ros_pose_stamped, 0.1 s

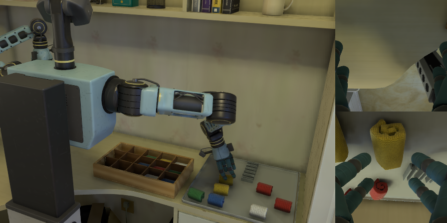R 447 -481 64, 8 -41 -91, 98 21 0, 47, tips 19 -31 131, 19 32 131, -19 32 131, -19 -32 131. L 311 341 394, 0 0 -100, 0 -100 0, 112, tips 19 66 131, 19 -66 131, -19 -66 131, -19 66 131. Base. Camera -772 -703 808, 86 36 -37, 40 -92 3
right_pose: {position: {x: 0.4473, y: -0.4810, z: 0.0639}, orientation: {x: 0.615, y: 0.758, z: -0.137, w: 0.167}}
right_gripper: {position: 0.0472}
right_thumb: {thumb_x: 0.0186, thumb_y: -0.0314, thumb_z: 0.1312}
right_index: {index_x: 0.0186, index_y: 0.0320, index_z: 0.1308}
right_middle: {middle_x: -0.0186, middle_y: 0.0315, middle_z: 0.1307}
right_ring: {ring_x: -0.0186, ring_y: -0.0315, ring_z: 0.1309}
left_pose: {position: {x: 0.3110, y: 0.3407, z: 0.3941}, orientation: {x: 1.000, y: 0.000, z: -0.001, w: 0.000}}
left_gripper: {position: 0.1117}
left_thumb: {thumb_x: 0.0186, thumb_y: 0.0661, thumb_z: 0.1310}
left_index: {index_x: 0.0186, index_y: -0.0661, index_z: 0.1310}
left_middle: {middle_x: -0.0186, middle_y: -0.0661, middle_z: 0.1310}
left_ring: {ring_x: -0.0186, ring_y: 0.0661, ring_z: 0.1310}
base: {forward: 0.0000, left: 0.0000, turn_left: 0.000}

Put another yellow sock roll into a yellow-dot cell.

right_pose: {position: {x: 0.4480, y: -0.4858, z: 0.0519}, orientation: {x: 0.614, y: 0.759, z: -0.136, w: 0.168}}
right_gripper: {position: 0.0477}
right_thumb: {thumb_x: 0.0186, thumb_y: -0.0317, thumb_z: 0.1305}
right_index: {index_x: 0.0186, index_y: 0.0326, index_z: 0.1308}
right_middle: {middle_x: -0.0186, middle_y: 0.0319, middle_z: 0.1308}
right_ring: {ring_x: -0.0186, ring_y: -0.0319, ring_z: 0.1309}
left_pose: {position: {x: 0.3107, y: 0.3405, z: 0.3942}, orientation: {x: 1.000, y: 0.000, z: -0.001, w: 0.001}}
base: {forward: 0.0000, left: -0.0001, turn_left: 0.000}
